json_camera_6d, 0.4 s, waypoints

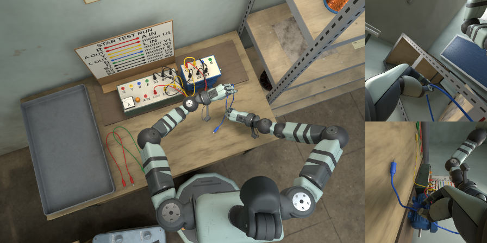R 228 -52 1403, -24 -47 85, -96 -1 -28, 0, tips 13 31 104, 14 50 105, 6 37 58, -8 34 52. L 228 -132 1250, 88 -20 42, -34 33 88, 0, tips 12 -35 104, 14 -41 105, 6 -38 53, -8 -37 47. Base. Camera 2268, 0 -24 -97
{"right": {"position": [0.228, -0.052, 1.403], "rotation": [-0.137, 0.881, 0.454, -0.960, -0.005, -0.281], "gripper": 0.000, "thumb": [0.013, 0.031, 0.104], "index": [0.014, 0.050, 0.105], "middle": [0.006, 0.037, 0.058], "ring": [-0.008, 0.034, 0.052]}, "left": {"position": [0.228, -0.132, 1.250], "rotation": [0.315, 0.922, -0.225, -0.344, 0.332, 0.879], "gripper": 0.000, "thumb": [0.012, -0.035, 0.104], "index": [0.014, -0.041, 0.105], "middle": [0.006, -0.038, 0.053], "ring": [-0.008, -0.037, 0.047]}, "base": [0.000, 0.000, 0.000]}

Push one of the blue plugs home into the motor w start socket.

{"right": {"position": [0.227, -0.052, 1.403], "rotation": [-0.133, 0.883, 0.450, -0.960, -0.002, -0.281], "gripper": 0.000, "thumb": [0.015, 0.048, 0.097], "index": [0.016, 0.032, 0.098], "middle": [0.006, 0.037, 0.055], "ring": [-0.008, 0.034, 0.050]}, "left": {"position": [0.227, -0.132, 1.251], "rotation": [0.315, 0.923, -0.222, -0.351, 0.330, 0.876], "gripper": 0.000, "thumb": [0.014, -0.051, 0.098], "index": [0.017, -0.028, 0.099], "middle": [0.006, -0.038, 0.053], "ring": [-0.008, -0.037, 0.047]}, "base": [0.000, 0.000, 0.000]}
